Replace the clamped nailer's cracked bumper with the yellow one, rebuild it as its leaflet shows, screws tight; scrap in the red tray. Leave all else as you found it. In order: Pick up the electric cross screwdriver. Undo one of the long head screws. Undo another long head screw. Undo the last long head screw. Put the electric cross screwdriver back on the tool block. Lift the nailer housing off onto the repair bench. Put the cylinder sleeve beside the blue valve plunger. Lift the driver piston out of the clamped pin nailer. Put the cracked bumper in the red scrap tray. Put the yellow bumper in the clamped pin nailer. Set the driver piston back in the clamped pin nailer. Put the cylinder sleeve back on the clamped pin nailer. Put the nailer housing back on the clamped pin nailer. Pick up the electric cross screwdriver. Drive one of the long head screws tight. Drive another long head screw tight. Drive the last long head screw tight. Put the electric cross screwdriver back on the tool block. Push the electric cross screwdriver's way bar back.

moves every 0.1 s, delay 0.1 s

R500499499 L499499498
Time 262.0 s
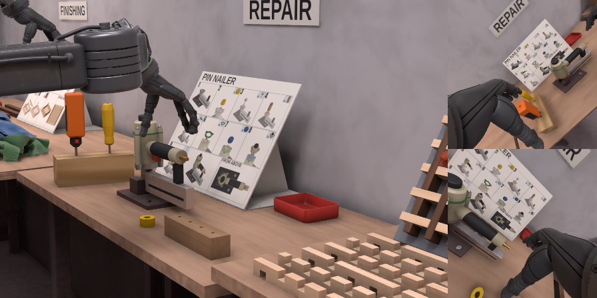C511 R472562603500600500588500547081t513490603i518589604m503590605r489590602l476588586e457522516 L398530668500600499412500453080t513510603i518411604m503410605r489410602l476412586e303504659

R499494499e499494502
R499485499e498484500
R499478498e497476499
R500475498e496472499
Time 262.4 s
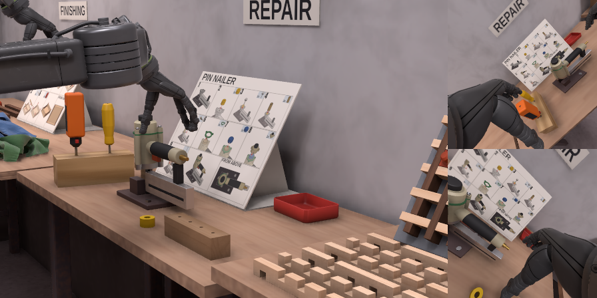C511 R472560603500600500588500547081t513490603i518589604m503590605r489590602l476588586e457520516 L398530668500600499412500453080t513510603i518411604m503410605r489410602l476412586e303504659

R500478498e495473500
R500482499e495477500
R500488499
L500499499
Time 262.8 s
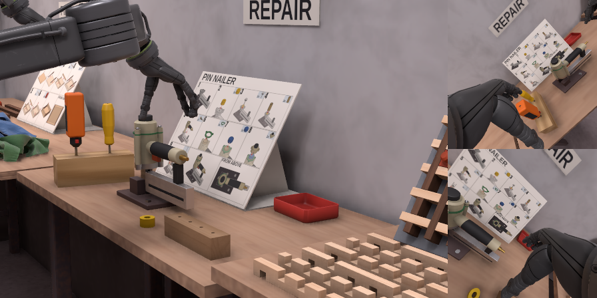C511 R472553603500600500588500547081t513490603i518589604m503590605r489590602l476588586e455511515 L397530668500600499412500453080t513510603i518411604m503410605r489410602l476412586e303504659

hold
R499499498
hold
hold
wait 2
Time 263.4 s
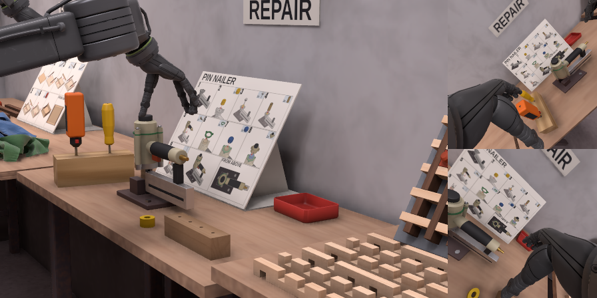C511 R472552603500600500588500547081t513490603i518589604m503590605r489590602l476588586e455509515 L398530668500600499412500453080t513510603i518411604m503410605r489410602l476412586e303503659

R499499498
R499499497
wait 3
B501501500
R500499499 B504507501
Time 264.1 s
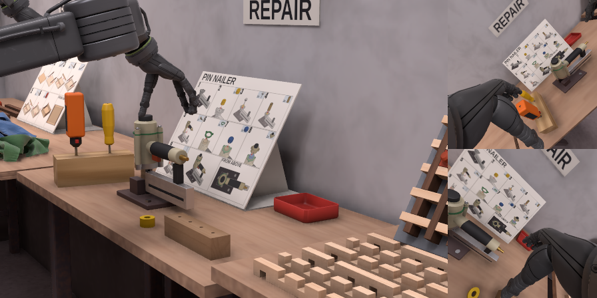C511 R472552603500600500588500547081t513490603i518589604m503590605r489590602l476588586e455509515 L398530668500600499412500453080t513510603i518411604m503410605r489410602l476412586e303503659

B511516504
B519528506
B525538508
B530546509
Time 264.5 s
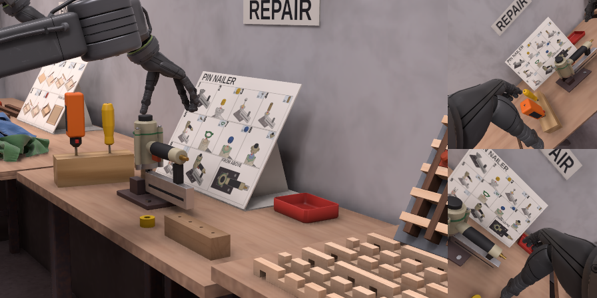C511 R472552610500600500588500548081t513490603i518589604m503590605r489590602l476588586e456509524 L397529674500600500412500452080t513510603i518411604m503410605r489410602l476412586e303503666

B534551511
B535554511
B535554511
B533551511
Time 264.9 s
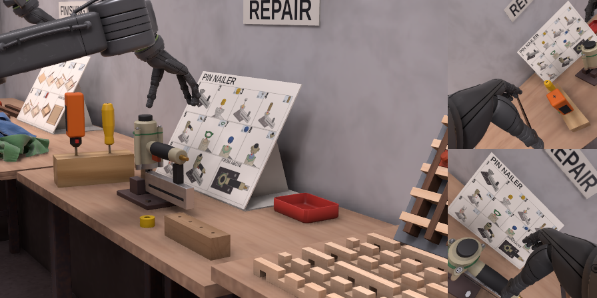C511 R472552640500600500586500550081t513490603i518589604m503590605r489590602l476588586e458509552 L395530702500600499414500450080t513510603i518411604m503410605r489410602l476412586e301503689

B530545510
B525538508
B519528506
B512517504
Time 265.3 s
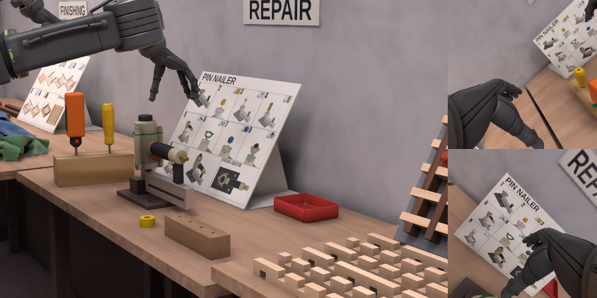C511 R471552668500600499585500553081t513490603i518589604m503590605r489590602l476588586e460509578 L392531727500600499415500447080t513510603i518411604m503410605r489410602l476412586e299503711

hold
hold
hold
hold
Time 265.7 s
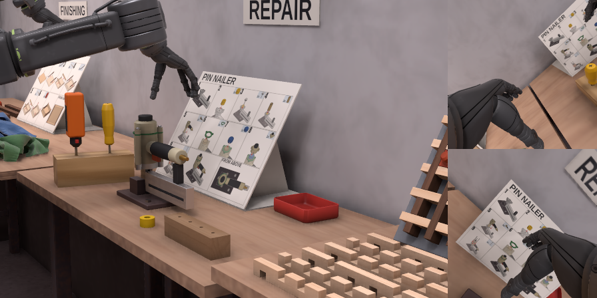C511 R471552673500600500585500553081t513490603i518589604m503590605r489590602l476588586e460509583 L392530732500600499415500447080t513510603i518411604m503410605r489410602l476412586e298503716

hold
hold
hold
hold
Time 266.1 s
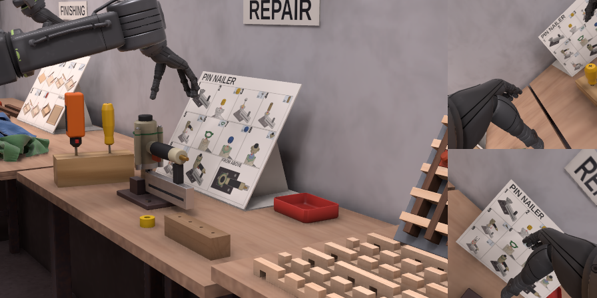C511 R471552673500600500584500553081t513490603i518589604m503590605r489590602l476588586e460509584 L392530732500600499416500446080t513510603i518411604m503410605r489410602l476412586e298503716

hold
hold
hold
hold
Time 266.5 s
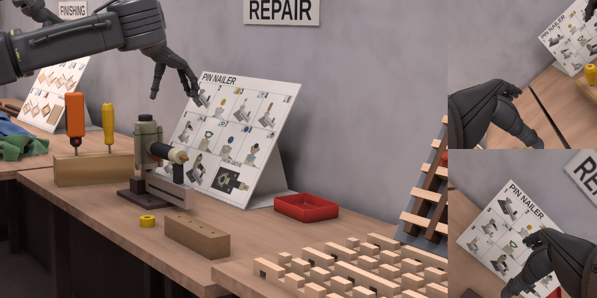C511 R471552673500600500585500553081t513490603i518589604m503590605r489590602l476588586e460509584 L392530732500600499416500447080t513510603i518411604m503410605r489410602l476412586e298503716

L498500498
L496501499499501500500
L494503500498502500500e496505500
L491506501496504500500e494507499
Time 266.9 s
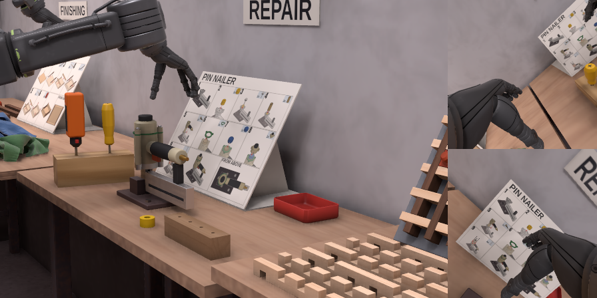C511 R471552673500600500584500553081t513490603i518589604m503590605r489590602l476588586e460509584 L391530732500600499415500447080t513510603i518411604m503410605r489410602l476412586e298504716

L489509500495505500500e492511499
L488512499493507499500e491515499
L489514497492510499500e491521501
L491516494491513498500e493524502
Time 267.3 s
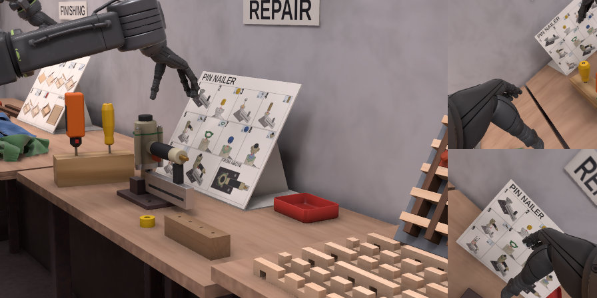C511 R471552673500600500584500553081t513490603i518589604m503590605r489590602l476588586e460509584 L388533732500600494413497451080t513510603i518411604m503410605r489410602l476412586e295508716

L495518490490516497500e496528504
L501520485490520495500e500531506
L507519479490524494500e506532509
L513518473491528493500e513533511
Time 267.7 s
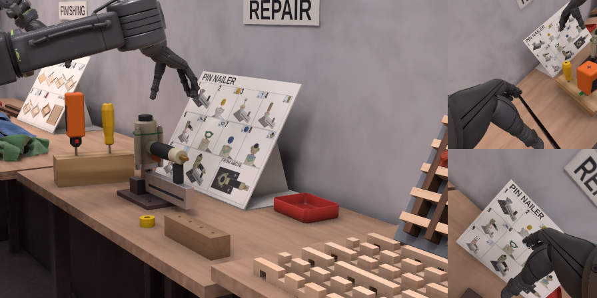C511 R471552673500600500584500553081t513490603i518589604m503590605r489590602l476588586e460509584 L387539730502598483406496467080t513510603i518411604m503410605r489410602l476412586e293517717

L519515468492531492500e521534515
Re499499501 L525511463493534491500e528529516
Re499498501 L529506458495537490500e534521516
L532501454498539489500e539512517
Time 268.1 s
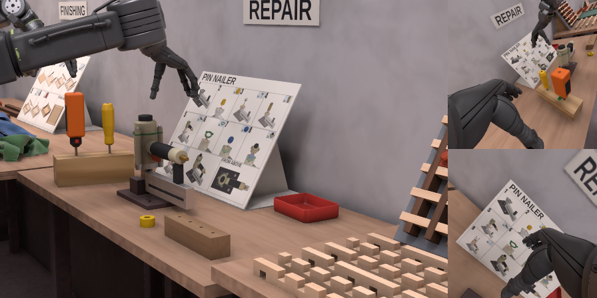C511 R471552673500600500585500553081t513490603i518589604m503590605r489590602l476588586e460509584 L392544721502596473400502499080t513510603i518411604m503410605r489410602l476412586e298527720

Re500502501 L532497451500541489500e544502517
Re500502501 L530494452503540490500e544493515
Re500503500 L526492454505538491500e543484512
Re500502501 L522490458507536492500e541475509
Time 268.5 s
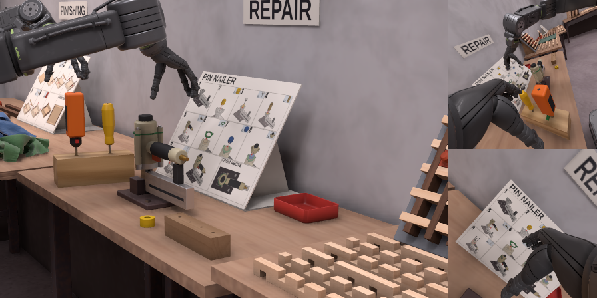C511 R471552673500600500585500553081t513490603i518589604m503590605r489590602l476588586e460509584 L402544706501596471410514541080t513510603i518411604m503410605r489410602l476412586e311529725

L517490462508533494500e537467505
L513489468509530495500e533464502
L509490474510527496500e528462499
L506490480510523496500e521461496
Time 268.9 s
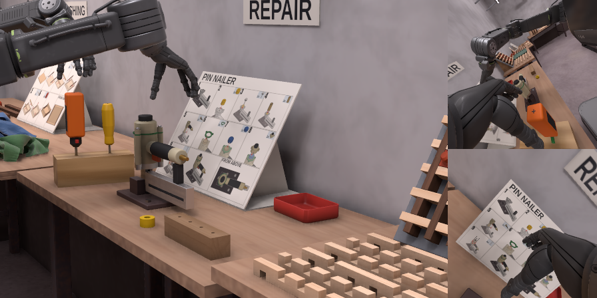C511 R471552673500600500584500553081t513490603i518589604m503590605r489590602l476588586e460509584 L408542694499598479434515573080t513510603i518411604m503410605r489410602l476412586e323520727

L503491486510520497500e517460493
L501490491510516498500e512461491
L500491495509513498500e509464490
L499491498508510499500e506469490
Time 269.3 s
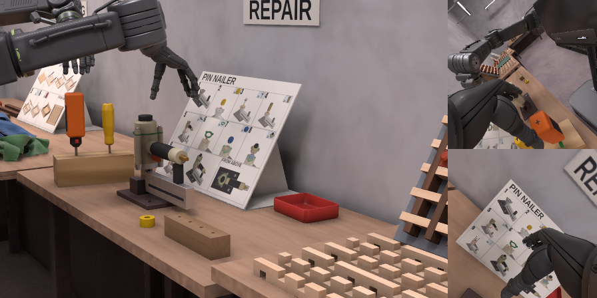C511 R471552673500600500585500553081t513490603i518589604m503590605r489590602l476588586e460509584 L410539689499600490454508589080t513510603i518411604m503410605r489410602l476412586e329508725

L498493500506507499500e504475491
L498494500505505499500e503481492
L498496500504503499500e502488495
Le502492497
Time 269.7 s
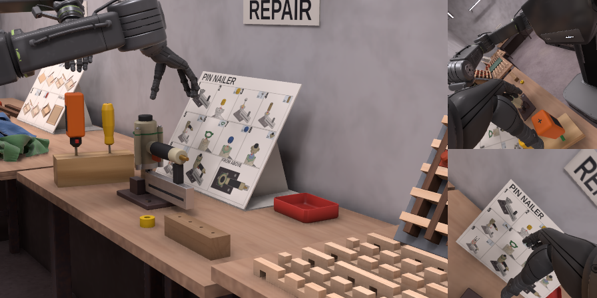C511 R471552673500600500585500553081t513490603i518589604m503590605r489590602l476588586e460509584 L409537689500600498463502593080t513510603i518411604m503410605r489410602l476412586e330499722

L499498499501501500500
hold
hold
hold
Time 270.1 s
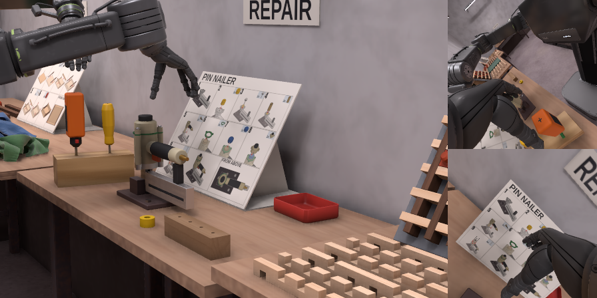C511 R471552673500600500585500553081t513490603i518589604m503590605r489590602l476588586e460509584 L409536690500600500465500594080t513510603i518411604m503410605r489410602l476412586e330497722

hold
hold
L499499498
L499499497
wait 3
L500511499t500497501i500504501m500504500r500504500l500503502
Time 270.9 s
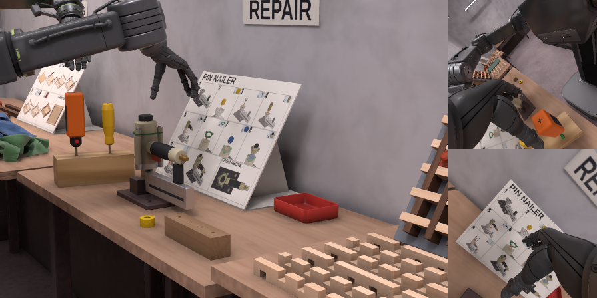C511 R471552673500600500585500553081t513490603i518589604m503590605r489590602l476588586e460509584 L409536689500600500465500594080t513510603i518411604m503410605r489410602l476412586e330497722

L500524499501500500500t500491501i500509501m500509500r500510500l500507504
L500540499t500488501i500512501m500512500r500512500l500509504
L499550499t500494500i500505500m500505500r500505500l500504502
L499552499t500496500i500503500m500505500r500504500l500503501
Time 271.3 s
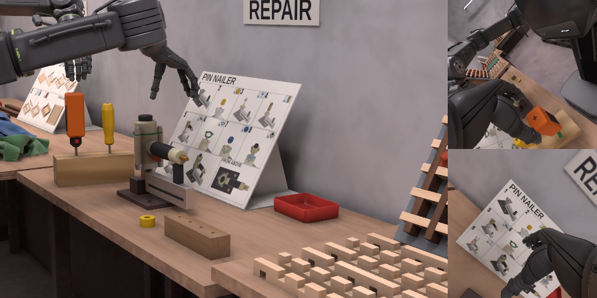C511 R471552673500600500585500553081t513490603i518589604m503590605r489590602l476588586e460509584 L409544689500600500465500593067t513501605i518422606m503420605r490420602l476420590e330499723

L499548499t500496500i500502500m500502500e504526508
L499538498t500487501i500507501m500505500e503524507
L499527498t500496500i500501500m500501500e503519505
L499515498t500502500l501502501
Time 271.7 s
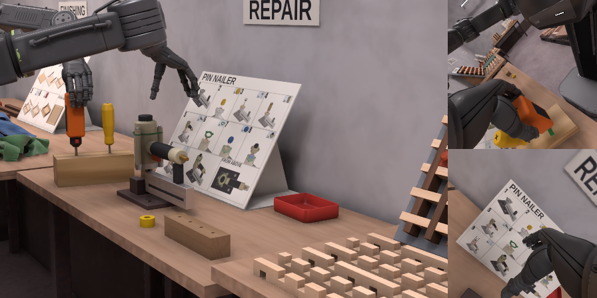C511 R471552673500600500584500553081t513490603i518589604m503590605r489590602l476588586e460509584 L409559689500600500465500594055t513493605i518426606m503424605r490422602l476421590e331507725

hold
Ll501501501
Ll500499500
hold
hold
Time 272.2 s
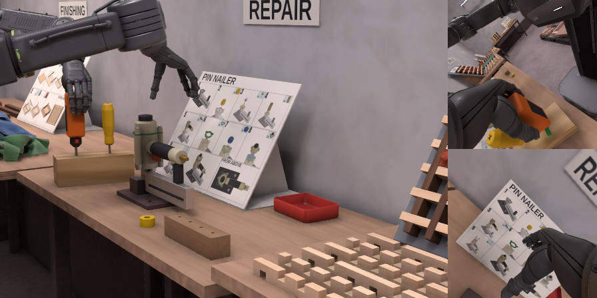C511 R471552673500600500585500553081t513490603i518589604m503590605r489590602l476588586e460509584 L409562689500600500465500594061t513497605i518424606m503423605r490423602l477423591e331509726

Lt500496500i500505500m500506500r500506500l500506501
L500499499500501500500t500491500i500510500m500511500r500511500l500511501
Lt500490500i500511500m500512500r500512500l500511501
Lt500490500i500511500m500512500r500512500l500512500
L499500499t500491500i500512500m500512500r500512500l500512500
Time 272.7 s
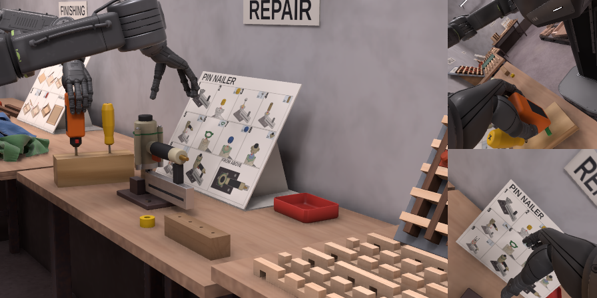C511 R471552673500600500585500553081t513490603i518589604m503590605r489590602l476588586e460509584 L409562689500600500465500594045t513490605i518432606m503433605r490432602l477432592e332509726

Lt500498500i500513500m500501500r500512500l500511500
Lt501484497i500507498m500502498r500502500l500501500
L499500499t503465489i499513495m500506497r500504499
Lt505451479i499520492m500511496r500501499
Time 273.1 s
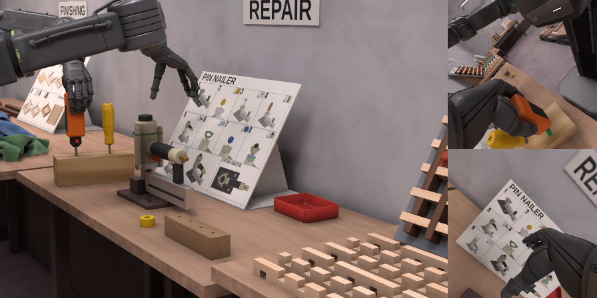C511 R471552673500600500585500553081t513490603i518589604m503590605r489590602l476588586e460509584 L409562689500600500465500594038t513490605i518440606m503438605r489440603l477444592e332509726

Lt504455480i499523492r501507498
Lt503456479i500528491m501516495r501508498l500503500
Lt503456480r501508498
Lr501507498
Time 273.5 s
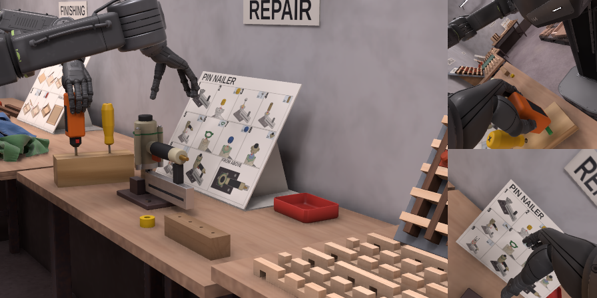C511 R471552673500600500584500553081t513490603i518589604m503590605r489590602l476588586e460509584 L409562689500600500465500594035t515485604i516437605m503437605r489438603l477441592e331509726

Lt502456479
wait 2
R502497488500498500500t500505501i500495501m500494500r500495500l500496502e502494489 L500489499
R505495476500495500500t500511501i500489501m500489500r500489500l500492504e504488474 L500476499
R509491457500491500500t500511501i500488501m500488500r500488500l500492504e505479453 L500460498t501456479
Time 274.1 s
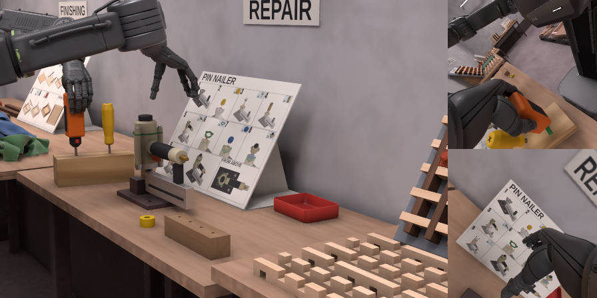C511 R471552672500600500584500554081t513491604i518588605m503589605r489589602l476587586e460509583 L409562689500600500465500594035t515485605i518437606m504438605r490439602l477443592e331509726

R512489443500486500500t500512500i500488500m500488500r500488500l500494503e506484437 L500450497
R514489434500483500500t500505500i500498500m500499500r500494500l501495502e505494427 L500452497
R514490432500481501500t501521499i500490500m500495500r500495500l501494502e503506424 L500460498
R514493435500481501500t500503500i500498500l500498501e499512427 L500469498500499500500
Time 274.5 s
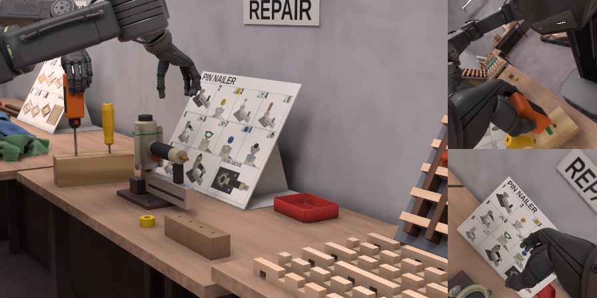C511 R474549657501600500577500564058t513504605i518574606m503575605r490575602l476578591e462504565 L409548689500600500465500594035t514486605i518437606m504438605r490439602l477443592e331505725

R513495439500481501500t501514499i500493500m500494500l500497501 L502473498500497500500
R512498444500483500500t499493500i500502500m500498500 L510473492500493500500
R510500449500485500500l500499500 L519470486500488500500t501455479
R509504456500488500500 L529469480500482500500
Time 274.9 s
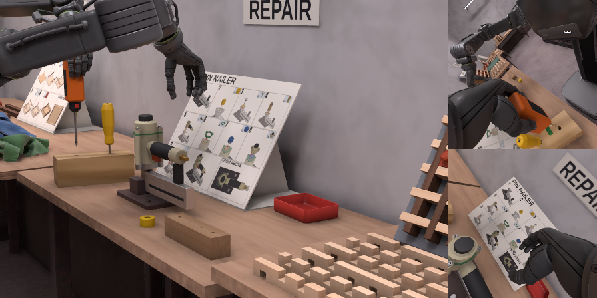C511 R478548637500600500562500579042t513515604i518569606m503571605r490572602l477574592e460508543 L410539689500600500463500593035t514486605i518437606m504438605r490439602l477443592e331501724

R508509463499491500500t500496500 L534469477500478500500
R506514473499494500500 L535471476500476499500e522471485
R503516483499496500500 L534473476500475499500e520469482
R501515492l500499500 L532475477500475499500
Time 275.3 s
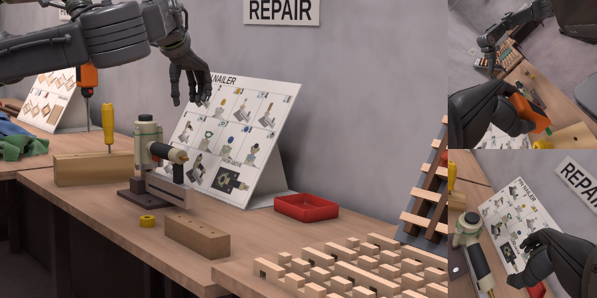C511 R481550625500600500552500585052t512507605i518572606m503571605r490572602l477574592e457513530 L420530682499600500444499583035t513486605i518438606m504438605r490438602l477443592e338494720

R499512496 L531476478500475499500
R499508498500499500500 L531477479500475499500
L531479479500474499500
L531480479500474499500e519467469
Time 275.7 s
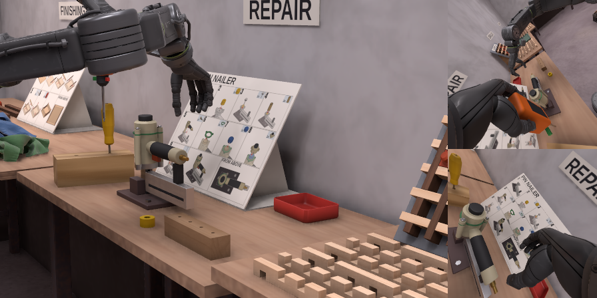C511 R482554623500600500550500586052t513507605i518572606m503572605r490572602l477573592e457516528 L431522675499600500423499564035t513486605i518438606m504438605r490438602l477443592e344484713

L531480479500474499500e521470469
L531481479501475499500e523474468
L531482478501475499500
L532483478501475498500
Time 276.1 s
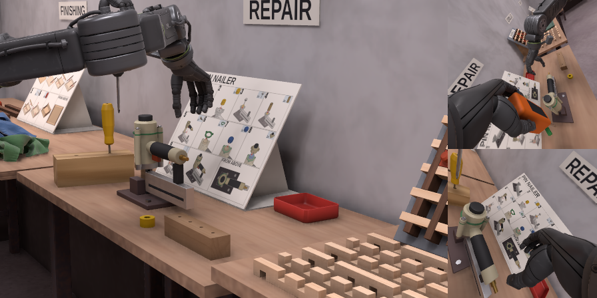C511 R482555622500600500550500587052t513507605i518572606m503572605r490572602l477573592e457516528 L441516668499600500408499540035t513486605i518438606m504438605r490438602l477443592e350474704

L533484478500475498500
R498499500 L533485478500477498500e530485462
L532488478500479499500e532491465
L531492479501481499500e533497469
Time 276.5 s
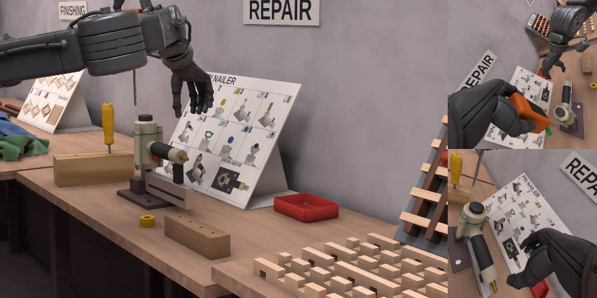C511 R482555622500600500550500587052t513507605i518572606m503572605r490572602l477573592e457516528 L452511660499600500401499514035t513486605i518438606m504438605r490438602l477443592e359467691

L530497480501482499500e533502472
L526505483500485499500e531506479
L521512486500487499500e527509485
L513518492500490499500
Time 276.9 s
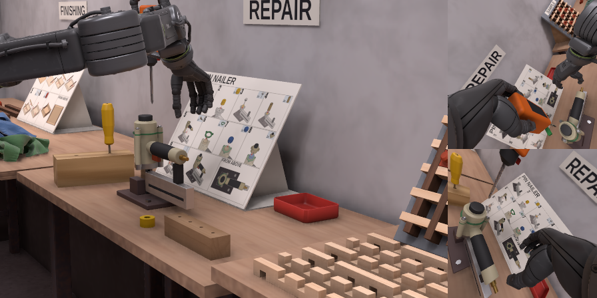C511 R482555622500600500550500587052t513507605i518572606m503572605r490572602l477573592e457516528 L462510653499600500400499493035t513486605i518438606m504438605r490438602l477443592e369467682

L506519496
L500517498
L498512500e505506505
L498507500
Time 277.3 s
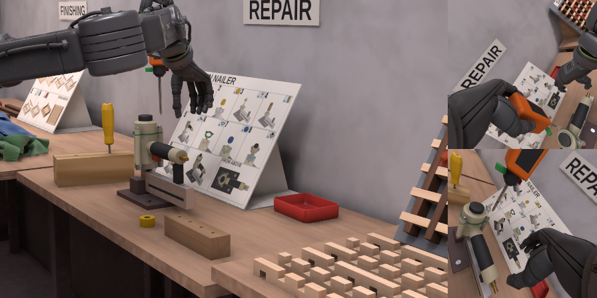C511 R482555622500600500550500587052t513507605i518572606m503572605r490572602l477573592e457516528 L466516651500600500401500485035t512486605i518438606m504438605r490438602l477443592e373469679

hold
hold
L498499500
hold
